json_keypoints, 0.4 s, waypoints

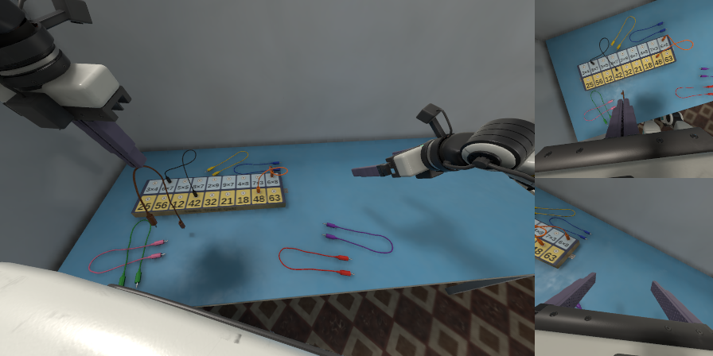R 594 -201 227, 61 24 -76, 54 -82 18, 128. L 333 328 357, 20 4 -98, 16 -99 -1, 2. Base. Head 14 48. Camera 146 19 589, 65 16 -74, 24 -97 0
{"right": {"points": [521.0, -229.2, 318.4, 553.9, -140.1, 214.2, 633.9, -261.8, 240.5]}, "left": {"points": [308.6, 322.3, 474.9, 334.3, 316.9, 357.3, 331.0, 338.1, 357.6]}, "base": [0.0, 0.0, 0.000], "head": [0.246, 0.839]}

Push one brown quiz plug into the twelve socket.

{"right": {"points": [521.0, -229.2, 318.3, 553.9, -140.1, 214.2, 633.9, -261.7, 240.5]}, "left": {"points": [308.3, 281.0, 390.7, 332.9, 274.9, 273.0, 329.9, 294.7, 273.0]}, "base": [0.0, 0.0, 0.001]}
